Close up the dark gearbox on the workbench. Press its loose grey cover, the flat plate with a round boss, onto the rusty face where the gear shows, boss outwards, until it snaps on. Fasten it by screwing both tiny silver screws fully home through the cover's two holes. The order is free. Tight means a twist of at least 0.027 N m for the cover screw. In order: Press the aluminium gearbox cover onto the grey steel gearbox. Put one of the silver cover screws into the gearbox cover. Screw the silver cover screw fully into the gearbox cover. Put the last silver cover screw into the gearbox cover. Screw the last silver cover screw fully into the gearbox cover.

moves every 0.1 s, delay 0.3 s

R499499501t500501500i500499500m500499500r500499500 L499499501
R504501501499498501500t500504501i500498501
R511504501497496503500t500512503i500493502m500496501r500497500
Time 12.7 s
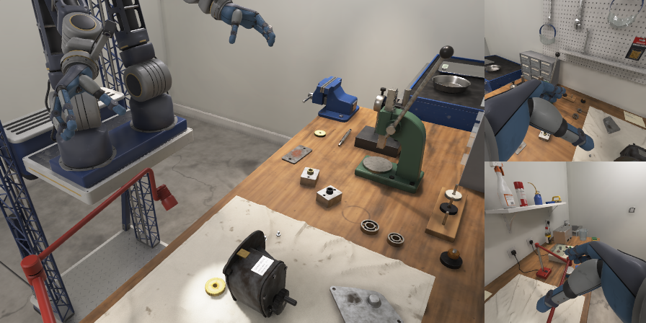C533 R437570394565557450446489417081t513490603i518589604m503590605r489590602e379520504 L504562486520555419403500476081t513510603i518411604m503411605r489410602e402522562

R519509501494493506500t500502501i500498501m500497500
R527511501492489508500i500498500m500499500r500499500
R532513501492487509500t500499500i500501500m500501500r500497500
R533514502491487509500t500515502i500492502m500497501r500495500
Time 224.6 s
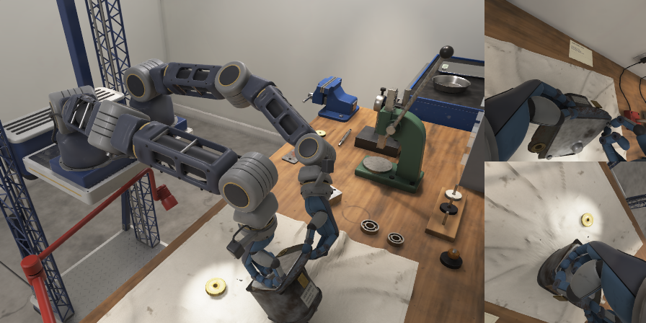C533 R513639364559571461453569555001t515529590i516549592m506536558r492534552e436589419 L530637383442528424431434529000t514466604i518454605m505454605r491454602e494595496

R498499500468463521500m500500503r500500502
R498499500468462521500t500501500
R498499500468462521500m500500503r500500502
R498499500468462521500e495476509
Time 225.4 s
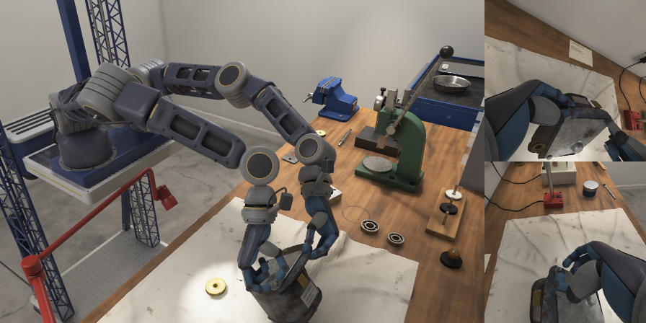C533 R513639364559571461425530441006t515526590i515553592m506536562r492534555e433569426 L530637383441528424431434529000t514466604i518455605m505454605r491454602e494595495

R500499500480476513500
hold
R500498500509511494500t500498500i499500500
R500498501523528484500t500501498i500497498r500500499
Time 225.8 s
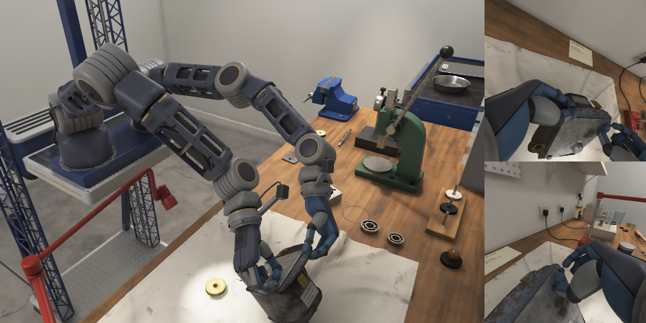C533 R512639364559571462466479408003t515528590i515551592m506536562r492534555e432564429 L530637383441528424431434529000t514466604i518455605m505454605r491454602e494595495

R500499501529537480500t501505497i501495497m500500498r500500497e504514493
R499500501531538480500t501508496i502492496m500500497
R499500502532538479500
R500499502532539479500t501507498m500500497r500500498
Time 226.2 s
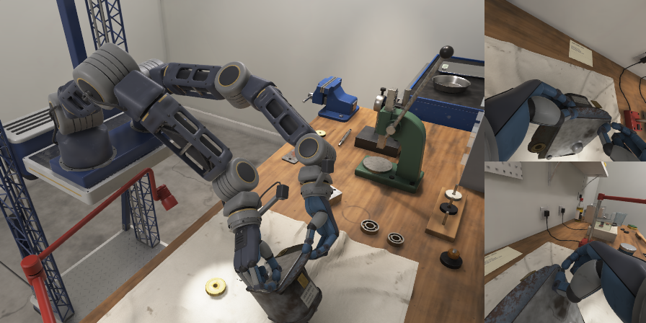C533 R513639364559571461444501417001t515528590i515549591m506536562r492534555e433567428 L530637383441528424431434529000t514466604i518454605m505454605r491454602e494595495

R500499501533538479500m500500497r500500498
R500499501532538478500i500492496r500500498
R500499501532539479500m500500497r500500498
R500499501531537480500t500505498i500493497
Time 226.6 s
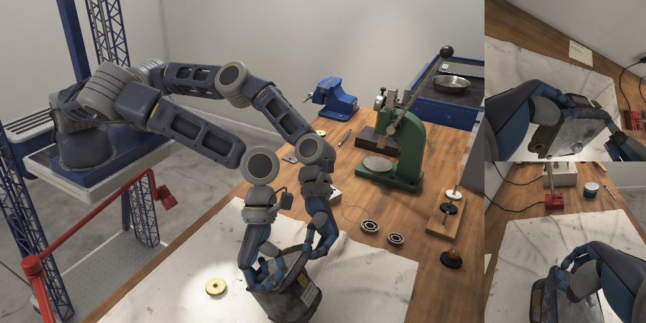C533 R513639364559571461419552474000t515530589i517548591m506536558r492534552e435577423 L530637383442528424431434529000t514466604i518454605m505454605r491454602e494595495

R500499501523528484500t500502499i501497499m499500500r500501500
R500500501514518490500t500499500i501501500m500500502r500500501
R500499501505506497500t500497500i501503500
R499500501496495503500i500504500
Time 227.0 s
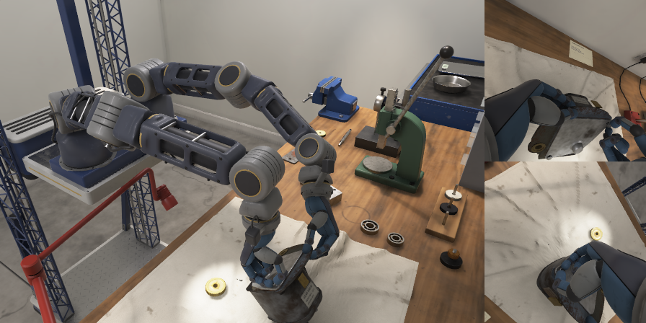C533 R513639364559571462444570544000t515530590i515548592m506536555r492534550e436587420 L530637383442528424431434529000t514466604i518454605m505454605r491454602e494595495

R499500501484481510500i500503500
R498499500473468517500i500502500m500500501r500500501
R498499501469462521500i499501500m500500503r500500503
R498499500468462521500m500500504r500500504
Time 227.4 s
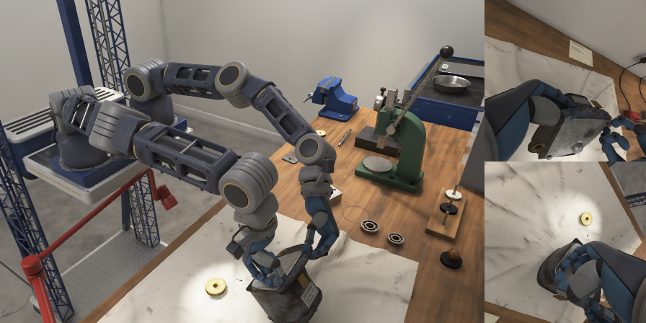C533 R513639364559571461447570547004t515527590i516551592m506536557r492534551e436587420 L530637383442528424431434529000t514466604i518454605m505454605r491454602e494595495

R498499500468462521500
R498499500468462521500m500500502
R498499500468462520500
R499499500469462520500m500500501
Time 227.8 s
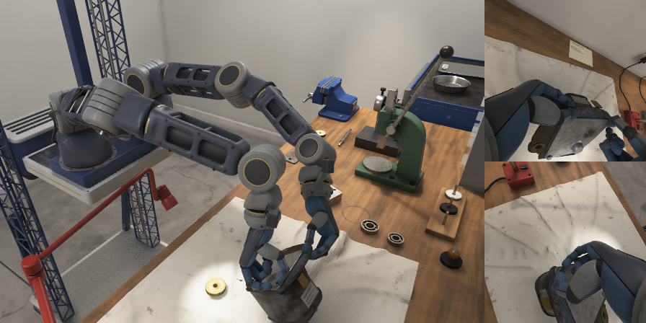C533 R513639364559571461419554477005t515526590i515552592m506536560r492534554e434574424 L530637383442528424431434529000t514466604i518454605m505454605r491454602e494595495

R499499500469463520500
R499499500470465520500t500503501i500496500r500500501e497491505
R500499501479474514500t500504501i501495500
R499499500490488506500t500504500i501495500
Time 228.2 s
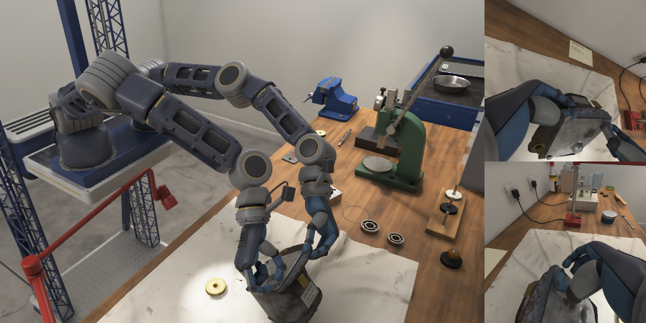C533 R513639364559571462442505419005t515526590i515552592m506536562r492534555e433565429 L530637383442528424431434529000t514466604i518454605m505454605r491454602e494595495

R500498500505508495500t500503500
R500498500520526486500t500500499i500498499
R500499501529535481500t500503497i500496497m500500499r500500498
R500499501532538479500t502507496i501493496m500500497
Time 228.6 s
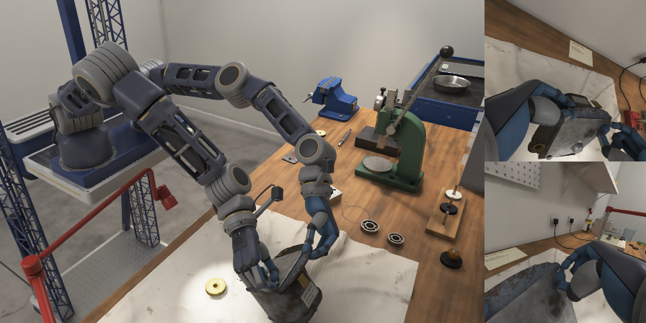C533 R512639364559571461469476408001t515529591i516549592m506536562r492534556e432564430 L530637383442528424431434529000t514466604i518454605m505454605r491454602e494595495

R500499501533539478500r500500497
R500499501532538479500t502508497i502492496m500500497
R500499501532538479500m500500497r500500498
R500498500532539479500r500500498
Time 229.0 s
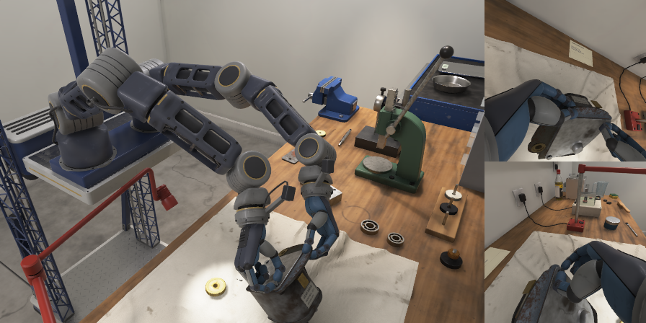C533 R513639364559571461427527437000t514529590i515548592m506536560r492534554e434570427 L530637383442528424431434529000t514466604i518454605m505454605r491454602e494595495

R500498500532539479500m500500497r500500498
R500498500532538479500
R499499500523527485500m500500497r500500498
R498499499509512493500
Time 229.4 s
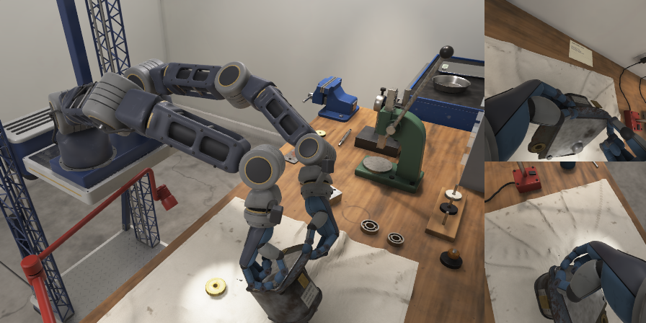C533 R513639365559571461425566507000t515530590i517548592m506536557r492534552e437582422 L530637383442528424431434529000t514466604i518454605m505454605r491454602e494595495

hold
R499499500500500500500m500501499r500501498
R499499500
hold
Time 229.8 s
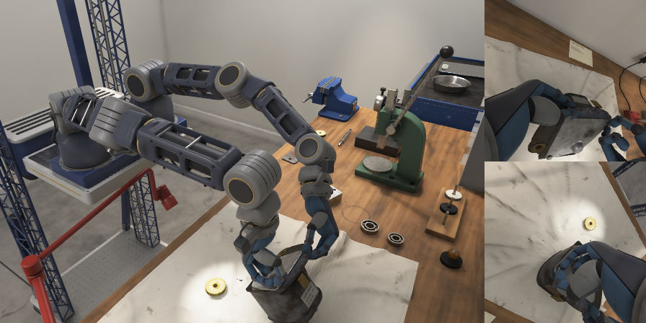C533 R514639365559571461446570546000t515530590i517548592m506536554r492534550e436587420 L530637383441528424431434529000t514466604i518455605m505454605r491454602e494595495

Rt501506497m500501499r500501499
Rt500503499i500496498
Rt500499500i500501500m500499500r500500501
Rt500497500i500503500m500499501r500499501
Rt500496500i500504500
hold
Ri500503500m500500502r500499502
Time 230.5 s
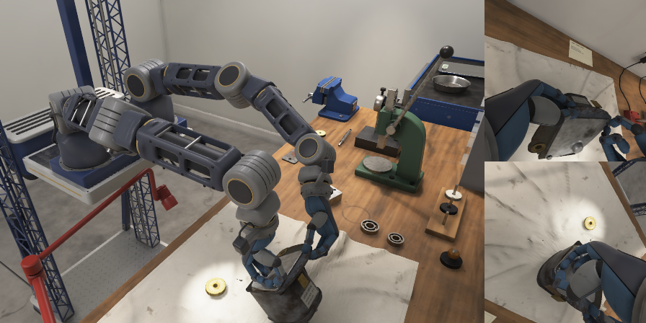C533 R514639364559571462446570546001t515530590i517549592m506537553r492536548e437587421 L530637383441528424431434529000t514466604i518455605m505454605r491454602e494595495

Ri499502499m500500505r500499504
Rr500499505
R499499501490489506500i498500500m500500505r500500504
R498500501477473515500m499500504r500500503
